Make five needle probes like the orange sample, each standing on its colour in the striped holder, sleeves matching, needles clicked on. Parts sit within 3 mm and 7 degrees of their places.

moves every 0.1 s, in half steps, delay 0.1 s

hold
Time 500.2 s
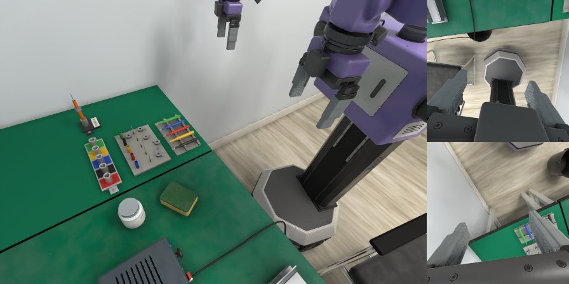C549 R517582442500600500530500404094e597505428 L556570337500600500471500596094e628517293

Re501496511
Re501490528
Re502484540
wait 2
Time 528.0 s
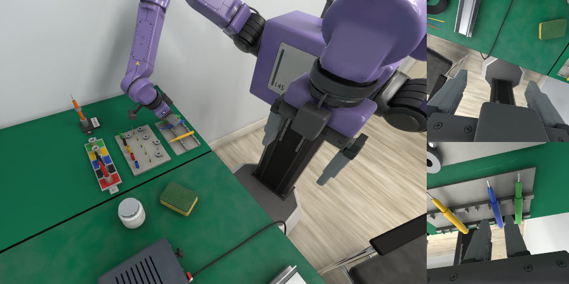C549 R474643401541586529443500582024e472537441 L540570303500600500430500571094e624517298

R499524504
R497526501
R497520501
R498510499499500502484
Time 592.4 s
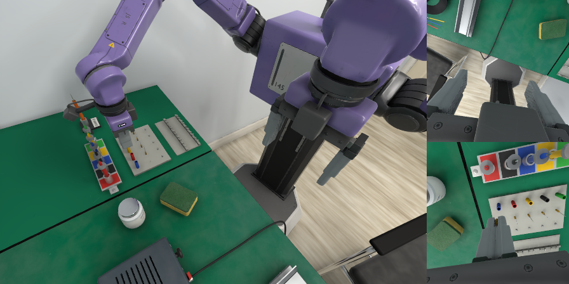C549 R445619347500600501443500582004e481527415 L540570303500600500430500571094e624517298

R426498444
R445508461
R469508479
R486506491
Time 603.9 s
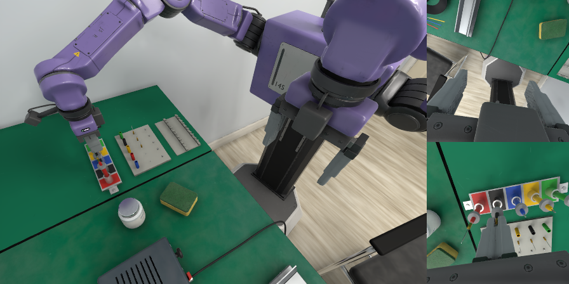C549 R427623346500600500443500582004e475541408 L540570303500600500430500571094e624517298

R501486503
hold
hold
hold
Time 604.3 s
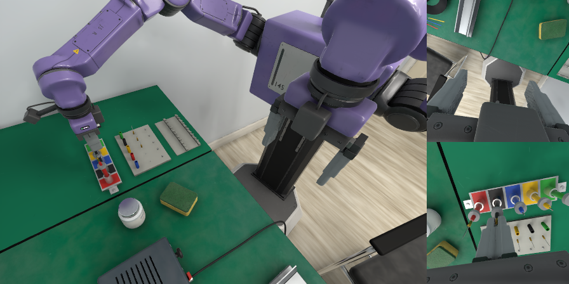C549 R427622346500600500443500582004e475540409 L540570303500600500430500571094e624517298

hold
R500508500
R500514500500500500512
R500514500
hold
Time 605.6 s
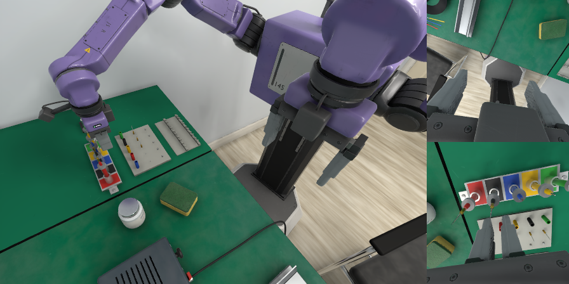C549 R435624353500600500443500582016e476532419 L540570303500600500430500571094e624517298

R572544601
R561562589
R544580565
R527590540
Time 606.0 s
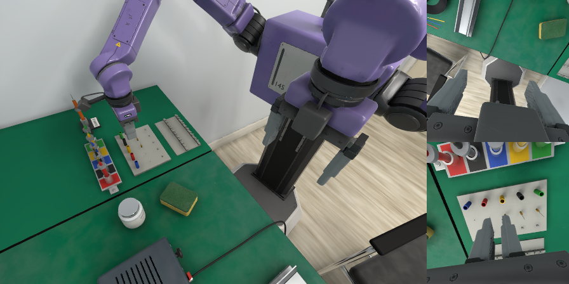C549 R446631369499600499443500582016e477528431 L540570303500600500430500571094e624517297

R514582521
R507564511
R504538506
hold
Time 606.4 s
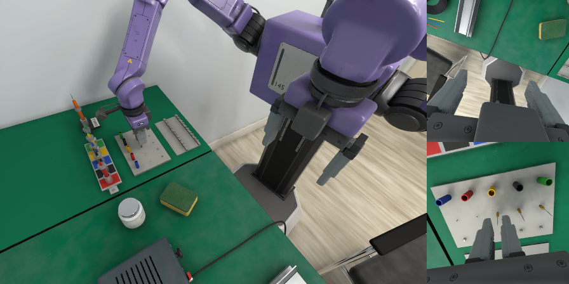C549 R449643372500600500443500582016e474532430 L540570303500600500430500571094e624517298

hold
hold
hold
R499508497
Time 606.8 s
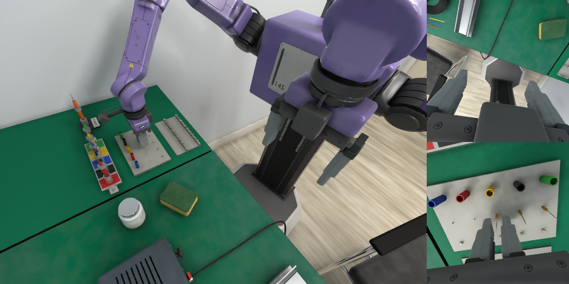C549 R449645373500600500443500582016e474533429 L540570303500600500430500571094e624517298

R498516499
R500522500
R500522500
R500516500
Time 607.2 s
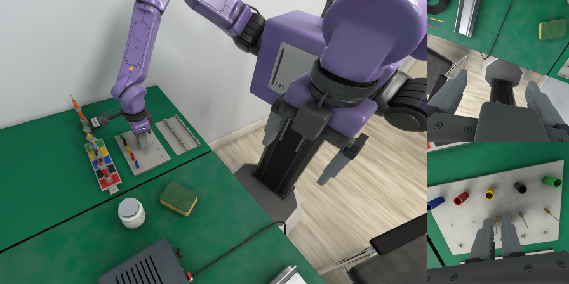C549 R449648373500600500443500582016e473535428 L540570303500600500430500571094e624517298

hold
hold
R500500500500500500484
hold
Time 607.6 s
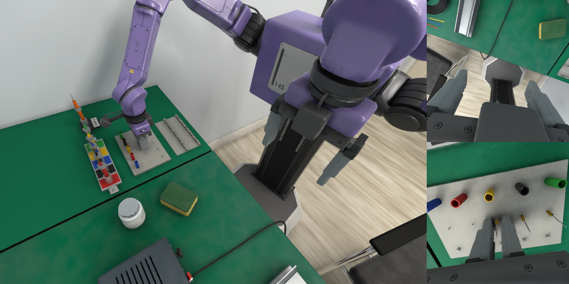C549 R449649373500600500443500582008e473536428 L540570303500600500430500571094e624517298

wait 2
R500498500
R500486500
R500472500
R500450500e517470514
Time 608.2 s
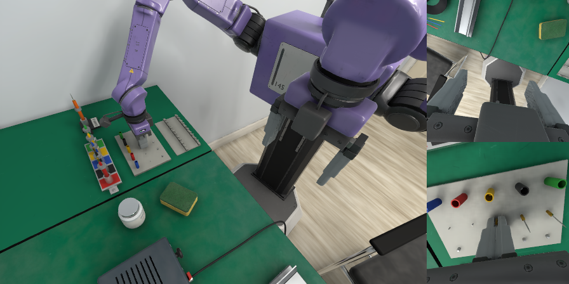C549 R449648372500600500443500582004e473535428 L540570303500600500430500571094e624517298

R500430500
R495406496
R484390491
R460392474
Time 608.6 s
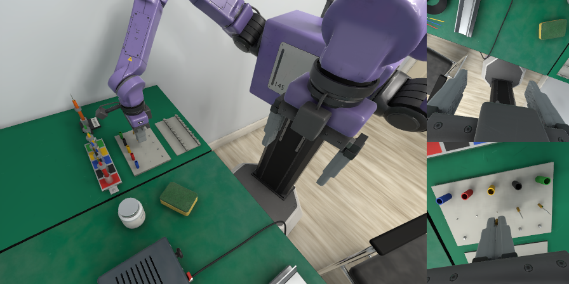C549 R448636372500600500443500582004e477528432 L540570303500600500430500571094e624517298

R435404460
R415424445
R402440439
R399462436
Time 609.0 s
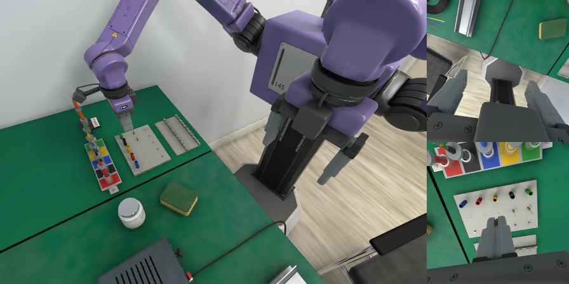C549 R438621366500600500443500582004e477529428 L540570303500600500430500571094e624517298

R405482437
R424498448
R445508461
R469508479
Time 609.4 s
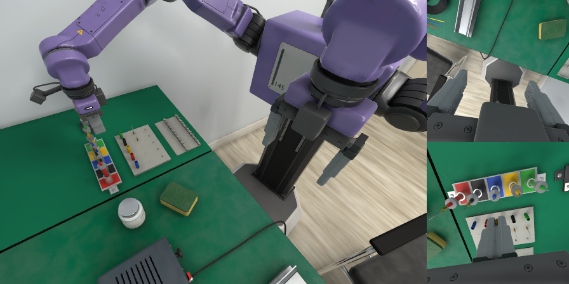C549 R423618356501600500443500582004e474537416 L540570303500600500430500571094e624517298

hold
hold
hold
hold
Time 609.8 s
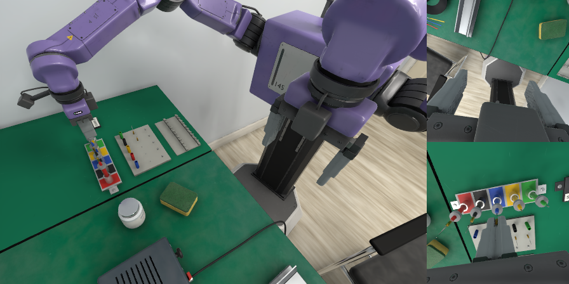C549 R421618354500600500443500582004e474539414 L540570303500600500430500571094e624517298

hold
R500502500
R500506500
R501510498
R501512498e501502492
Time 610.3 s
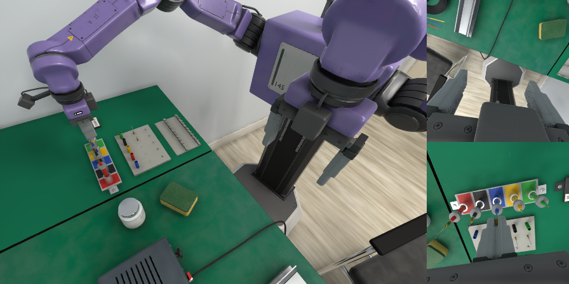C549 R421619354500600500443500582004e474539414 L540570303500600500430500571094e624517298

R501512498
R500512500
R500512500
R500514500
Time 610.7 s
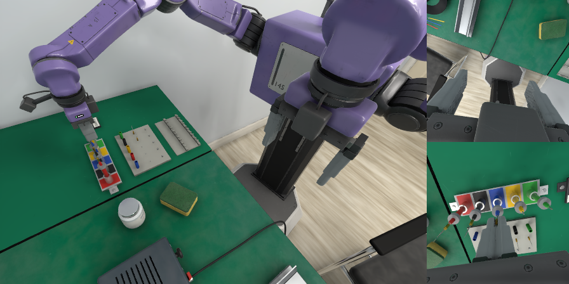C549 R421621354500600500443500582004e474540413 L540570303500600500430500571094e624517297

R500514500
R500514500
R500514500
R500514500
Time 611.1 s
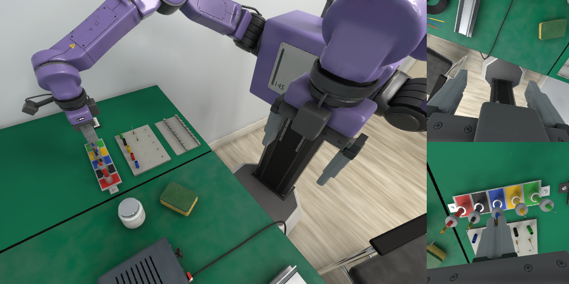C549 R420623354500600500443500582004e473541413 L540570303500600500430500571094e624517297

R500514500
R499518502
R499522502
R498502499500500500500
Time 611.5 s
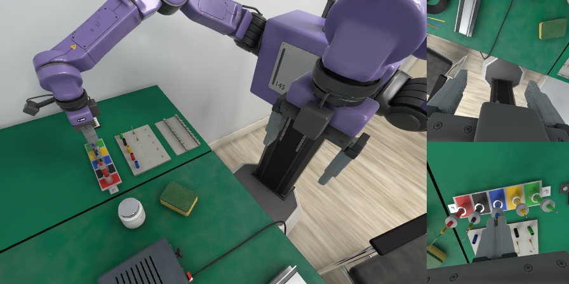C549 R421624354499600499443500582004e473541413 L540570303500600500430500571094e624517297

R497502501
hold
R499504502501500498500
hold
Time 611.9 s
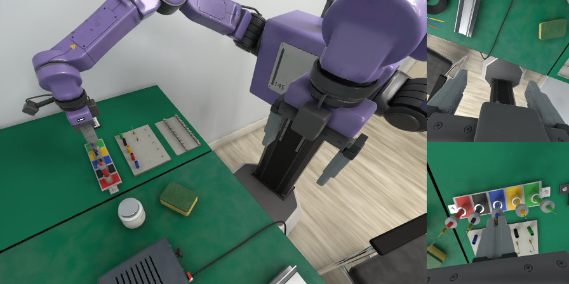C549 R420623354499600499443500582004e473541414 L540570303500600500430500571094e624517297

hold
R500494500
R499488502
R499486502
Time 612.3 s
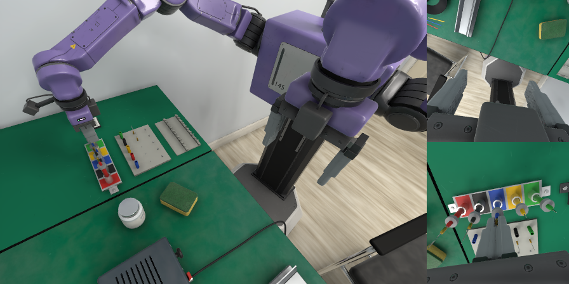C549 R420623354500600500443500582004e473540414 L540570303500600500430500571094e624517298

hold
hold
hold
hold
R500508500
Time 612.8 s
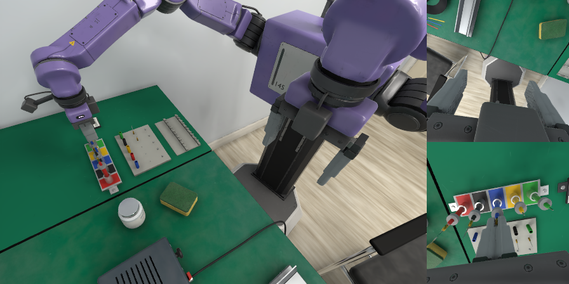C549 R421622354500600500443500582004e473540414 L540570303500600500430500571094e624517298

R500514500500500500512
R500514500
hold
hold
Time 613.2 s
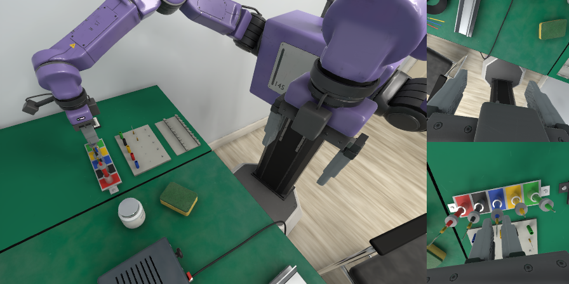C549 R420623354500600500443500582016e473541414 L540570303500600500430500571094e624517298

R502500501
R514498509
R527498519
R552500542
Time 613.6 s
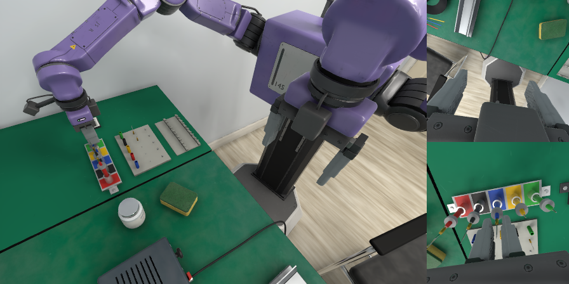C549 R421624355500600500443500582016e473539415 L540570303500600500430500571094e624517298

R572502563
R584512586e517442590
R584526599
R575546598
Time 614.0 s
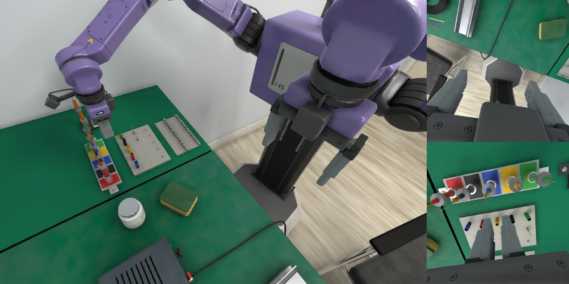C549 R432625365499600499443500582016e476531429 L540570303500600500430500571094e624517297

R565562586
R547580562
R529590539
R515582519
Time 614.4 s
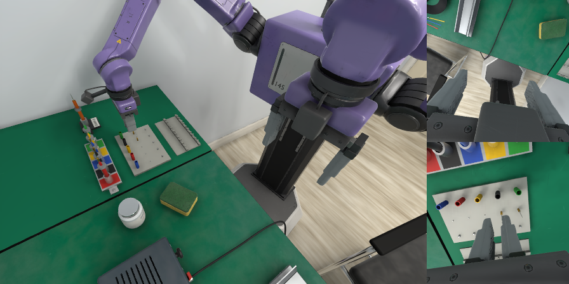C549 R442635378500600499443500582016e475531437 L540570303500600500430500571094e624517297

R507564511
R503538505
hold
R502504501
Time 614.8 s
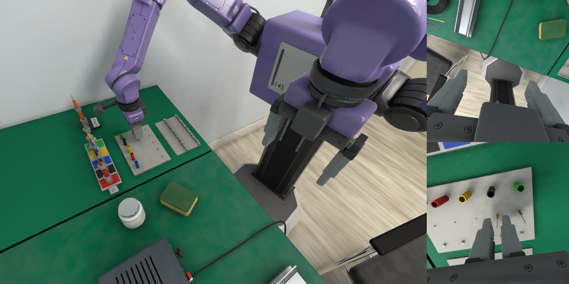C549 R443645380500600500443500582016e473534436 L540570303500600500430500571094e624517298

hold
hold
hold
R500508500
R500516500
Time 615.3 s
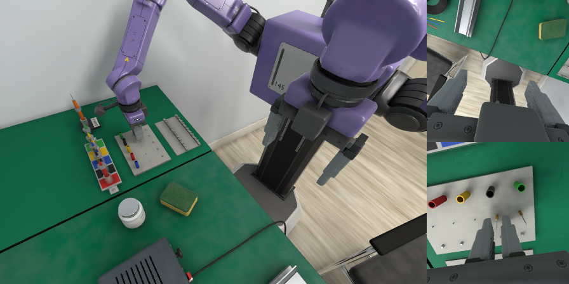C549 R443645380500600500443500582016e473534436 L540570303500600500430500571094e624517298

R500522500
R500522500
R500516500
hold
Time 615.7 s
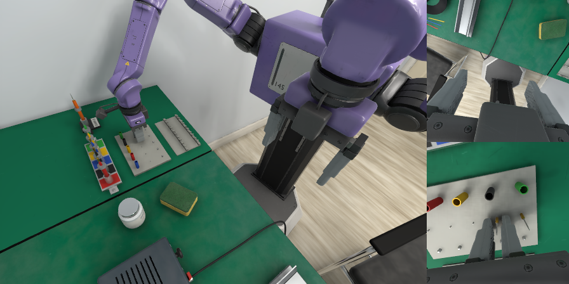C549 R443649380500600500443500582016e472536434 L540570303500600500430500571094e624517298

hold
R500500500500500500484
hold
hold
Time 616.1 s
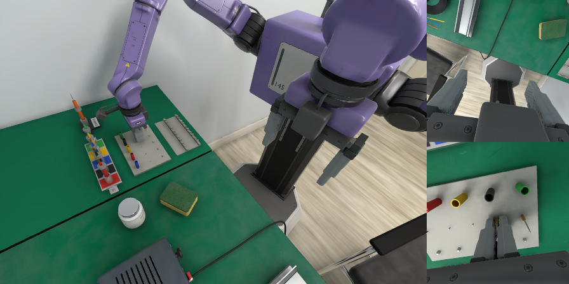C549 R443649380500600500443500582004e472536434 L540570303500600500430500571094e624517298

hold
R499498502
R499488502
R500472500
R500450500e515470511
R500428500
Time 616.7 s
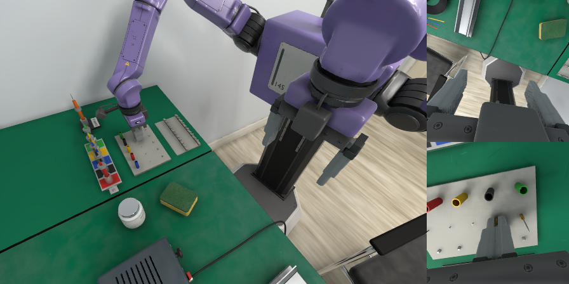C549 R443647380500600500443500582004e473535436 L540570303500600500430500571094e624517298

R495406496
R485390489
R459392476
R435404462
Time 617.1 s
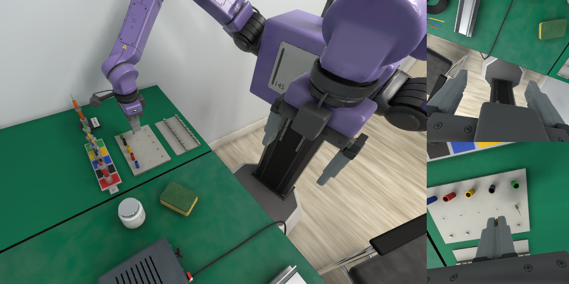C549 R442632380500600499443500582004e477528439 L540570303500600500429500571094e624517297

R411422450
R399440442
R396462437
R402482439
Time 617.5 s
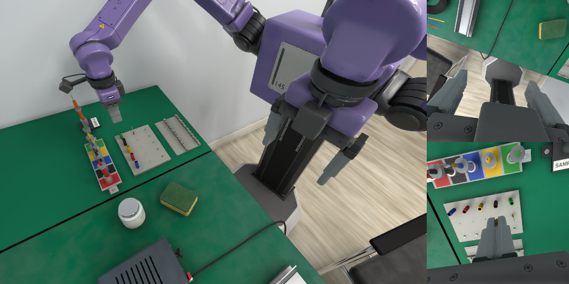C549 R428619372501600500443500582004e475531430 L540570303500600500430500571094e624517297

R422500449
R445508463
R469510479
hold
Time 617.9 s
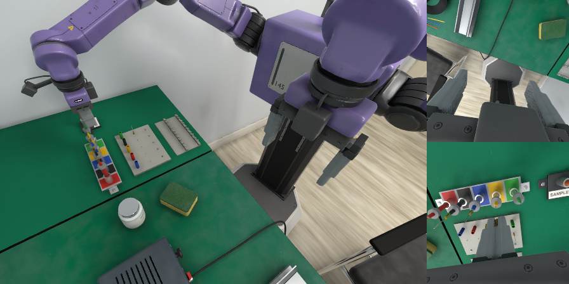C549 R416618364501600500443500582004e472539420 L540570303500600500430500571094e624517297

hold
hold
hold
hold
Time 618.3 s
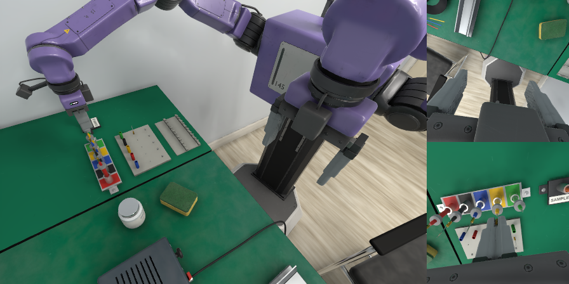C549 R414619363500600500443500582004e472539419 L540570303500600500430500571094e624517297

R500502500
R500504500
R500508500
R500512500
R500514500
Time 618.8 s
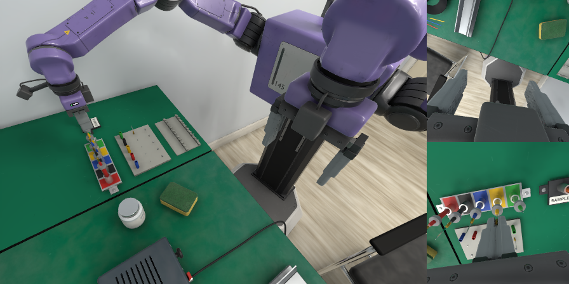C549 R414620363500600500443500582004e472540419 L540570303500600500430500571094e624517297

R500514500
R500512500
R502512501
R502512501
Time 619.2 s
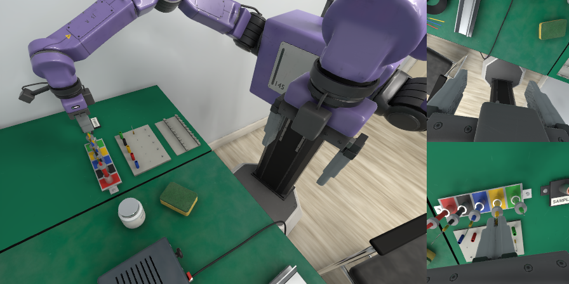C549 R414622363500600500443500582004e471541419 L540570303500600500430500571094e624517297

R500514500e502502492
R500514500
R500514500
R500516500
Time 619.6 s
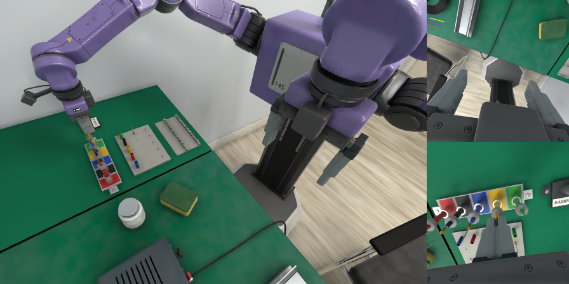C549 R415623363500600499443500582004e472541418 L540570303500600500430500571094e624517297

R500520500
R499524502
R498502499
R499502502
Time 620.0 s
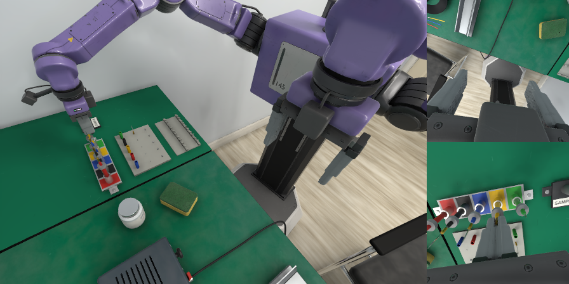C549 R415623363499600499443500582004e472541418 L541570303500600500430500571094e624517297

hold
hold
hold
hold
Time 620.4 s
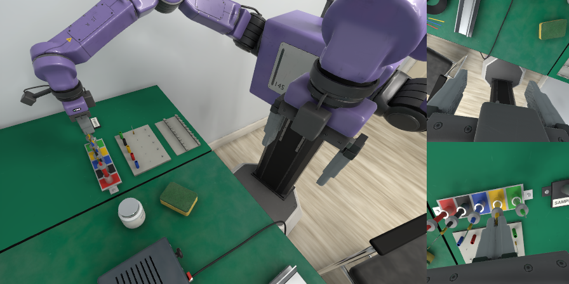C549 R415623363500600500443500582004e472541418 L540570303500600500430500571094e624517297

R500494500
R500488500
R500486500
hold
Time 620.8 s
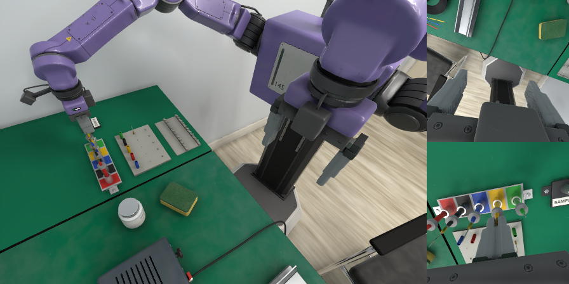C549 R414622363500600500443500582004e472541418 L540570303500600500430500571094e624517298

hold
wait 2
R500506500
R500512500500500500512
hold
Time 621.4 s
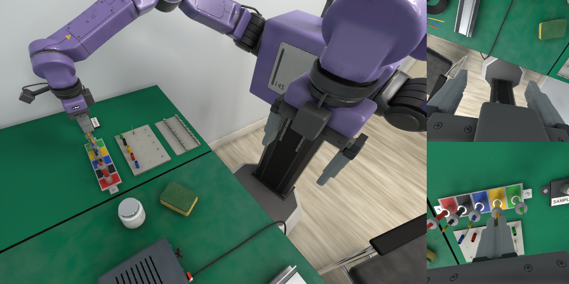C549 R414622363500600500443500582004e472541418 L540570303500600500430500571094e624517297

R500508500
hold
R504502501
R512500508
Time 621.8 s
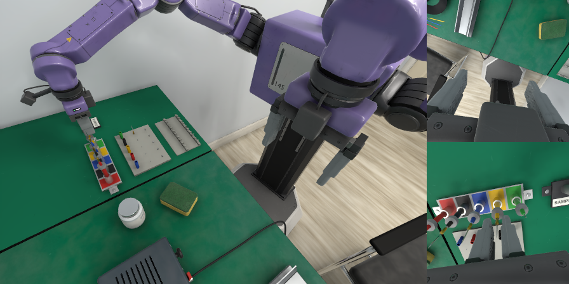C549 R414623363500600500443500582016e472541418 L540570303500600500430500571094e624517298

R525498519
R546500538
R567504558
R580518577e518448586
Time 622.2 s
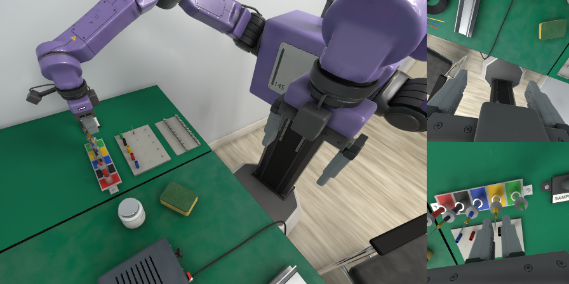C549 R419624366500600500443500582016e473536425 L540570303500600500430500571094e624517297

R583534588
R578552590
R569566585
R552578565
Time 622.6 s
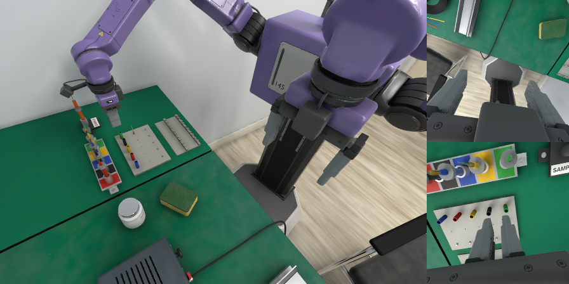C549 R432629380500600499443500582016e475531439 L540570303500600500430500571094e624517297

R536582543
R520574523
R510558514
R504534506
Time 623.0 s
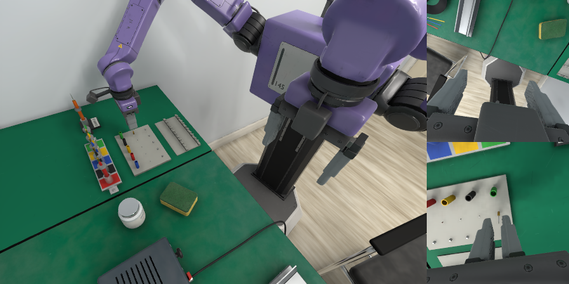C549 R438641387500600500443500582016e474533442 L540570303500600500430500571094e624517297

hold
hold
hold
R500500500
